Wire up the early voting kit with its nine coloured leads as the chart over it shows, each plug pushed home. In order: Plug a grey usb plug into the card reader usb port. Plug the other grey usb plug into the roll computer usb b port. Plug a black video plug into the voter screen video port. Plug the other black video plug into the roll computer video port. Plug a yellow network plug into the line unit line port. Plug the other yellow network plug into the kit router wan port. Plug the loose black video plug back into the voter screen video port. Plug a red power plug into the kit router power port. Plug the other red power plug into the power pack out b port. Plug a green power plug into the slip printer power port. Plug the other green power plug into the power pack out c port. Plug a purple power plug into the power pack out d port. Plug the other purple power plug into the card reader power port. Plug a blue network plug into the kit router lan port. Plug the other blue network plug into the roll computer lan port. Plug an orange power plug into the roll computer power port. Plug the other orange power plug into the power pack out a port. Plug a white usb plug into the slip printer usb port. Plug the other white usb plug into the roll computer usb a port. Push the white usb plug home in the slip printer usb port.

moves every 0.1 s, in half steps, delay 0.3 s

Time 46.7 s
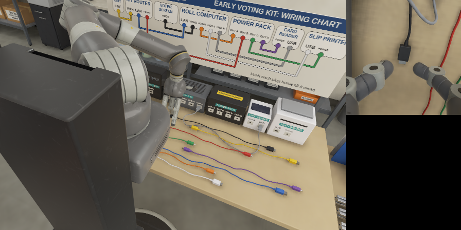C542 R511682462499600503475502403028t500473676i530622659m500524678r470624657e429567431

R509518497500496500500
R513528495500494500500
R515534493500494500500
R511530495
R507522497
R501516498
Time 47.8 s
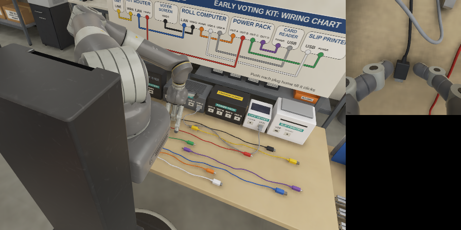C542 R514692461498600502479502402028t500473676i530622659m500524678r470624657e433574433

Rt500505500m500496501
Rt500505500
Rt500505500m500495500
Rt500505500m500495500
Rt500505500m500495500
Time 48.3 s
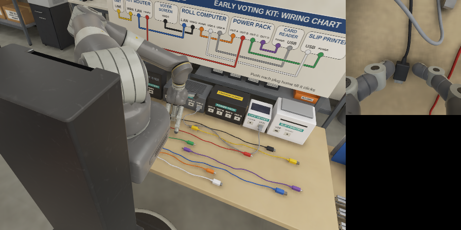C542 R514692461498600502479502402023t500476676i530624658m500523678r470624657e434574433

R500506500t500502499i500500501m500496499
Rt500506497i500495505m500490496r500495505
Rt500510495i500493506m500483493r500493506
R498506499t500511496i500491508r500493506
Ri500491507m500484494r500490508
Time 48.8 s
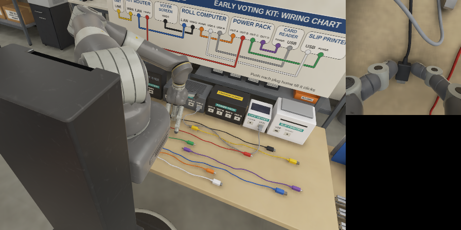C542 R514692461499600502479502402018t500479676i530625657m500521678r470624657e434574433

Ri500493505r500493505
Ri500494504r500495503
Ri500494504r500497502
Ri500494504
R498504499
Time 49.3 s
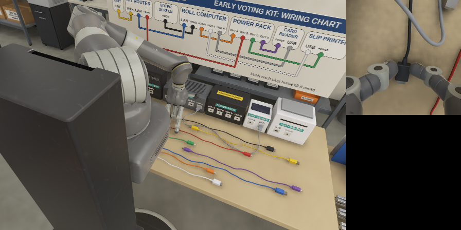C542 R514692461499600503479503402016t500480675i530612668m500519677r470609669e433575433

R498500499
R498494499
R500484500e500496500
R497472501e494486498
R485458504e485474494
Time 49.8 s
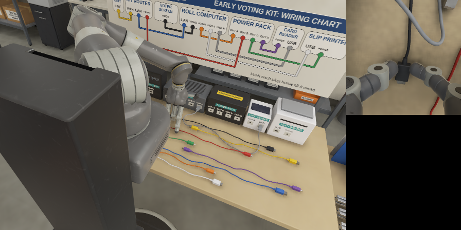C542 R514692461499600503479502402016t500480675i530605672m500519677r470605672e433574433

R473448511e474464489
R461444514499504502500
R453452516499510502500
R454468514500526500500
R455484515502542501500e475474483
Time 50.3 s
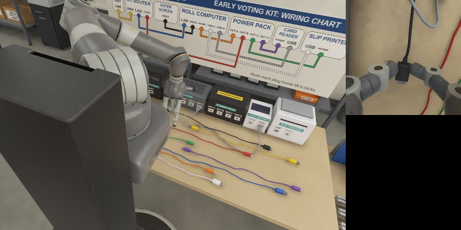C542 R510682463498600503478502402016t500480676i530605672m500519677r470605672e429569431

R458494515501550503500e479482485
R459498513501554503500
R459498513501554503500
R456500514502554501500
R458500515502554501500
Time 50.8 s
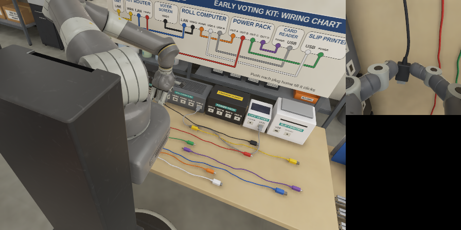C542 R497675467498600504446502416016t500480675i530605672m500519677r470605672e421559426

R458498515502554501500e476486481
R458498515502554501500
R459500513502554501500
R459498513503554499500
R459498513503554499500
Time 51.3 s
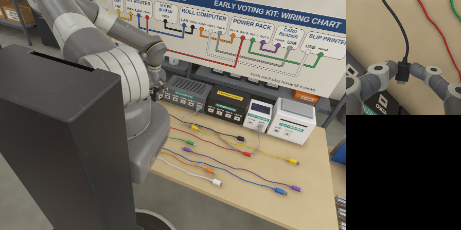C542 R485675471500600507411503455016t500480675i530605672m500519677r470606672e416553422

R456498514503556499500e476496479
R460500516501554498500
R470508523501544498500
R482518529502534501500
R503530538502518501500
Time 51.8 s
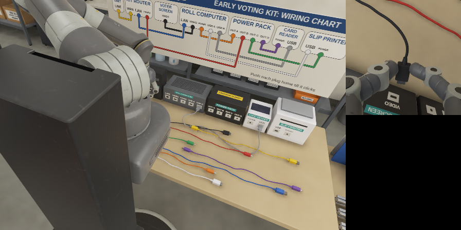C542 R474675475504600508400503507016t500480676i530605672m500519677r470606672e410550416

R517538546500506500500
R520534545
R519522540
R516510530e517520514
R510504521e510518510
